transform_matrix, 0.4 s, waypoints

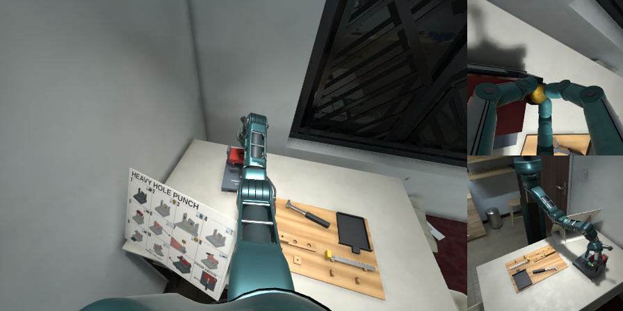R 684 305 154, 53 -16 -83, 14 -95 28, 15, tips 0 -20 152, 6 3 147, -18 10 152. Base. Head 34 46. Camera 96 45 742, 58 39 -71, 56 -83 0
matrix: 0.836 0.143 0.530 0.684 0.266 -0.950 -0.163 0.305 0.481 0.277 -0.832 0.154; gripper: 0.015; thumb: 0.000 -0.020 0.152; index: 0.006 0.003 0.147; middle: -0.018 0.010 0.152
base: 0.000 0.000 0.000
head: 0.596 0.794

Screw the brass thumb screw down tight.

matrix: 0.865 -0.291 0.409 0.682 -0.130 -0.917 -0.377 0.304 0.484 0.273 -0.831 0.154; gripper: 0.000; thumb: 0.000 -0.009 0.147; index: 0.003 0.002 0.145; middle: -0.003 0.002 0.145
base: 0.000 0.000 0.001
